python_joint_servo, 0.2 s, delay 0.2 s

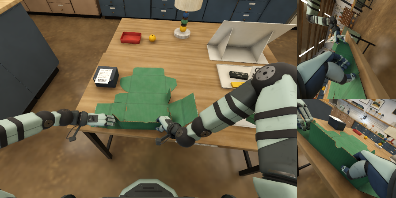R joints 104 20 28 126 -7 54 -29, 407 -41 31, 5 36 -93, 98 15 11, 0, tips 16 40 100, 16 48 104, 4 47 103, -10 46 102. L joints 80 66 62 101 9 -31 -145, 429 194 24, 27 -35 -90, 5 94 -35, 26, tips 13 -20 104, 17 -59 105, 3 -59 105, -10 -59 102. Torso joints 721. Base. Head 0 54. Camera 121 1 665, 59 0 -81, 0 -100 0
right.servo_j([1.815, 0.344, 0.481, 2.208, -0.129, 0.935, -0.503])
right.gripper.move(0.000)
right.move_thumb(0.016, 0.040, 0.100)
right.move_index(0.016, 0.048, 0.104)
right.move_middle(0.004, 0.047, 0.103)
right.move_ring(-0.010, 0.046, 0.102)
left.servo_j([1.395, 1.156, 1.083, 1.760, 0.161, -0.539, -2.523])
left.gripper.move(0.026)
left.move_thumb(0.013, -0.020, 0.104)
left.move_index(0.017, -0.059, 0.105)
left.move_middle(0.003, -0.059, 0.105)
left.move_ring(-0.010, -0.059, 0.102)
torso.move(0.721)
base.move(0.000, 0.000, 0.000)
head.move(0.000, 0.947)

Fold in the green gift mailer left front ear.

right.servo_j([1.789, 0.329, 0.482, 2.176, -0.111, 0.920, -0.489])
right.move_thumb(0.017, 0.063, 0.085)
right.move_index(0.017, 0.030, 0.096)
right.move_middle(0.004, 0.041, 0.101)
left.servo_j([1.401, 0.959, 1.127, 1.585, 0.213, -0.639, -2.295])
left.move_thumb(0.013, -0.020, 0.105)
left.move_index(0.018, -0.059, 0.106)
left.move_ring(-0.011, -0.060, 0.102)
torso.move(0.720)
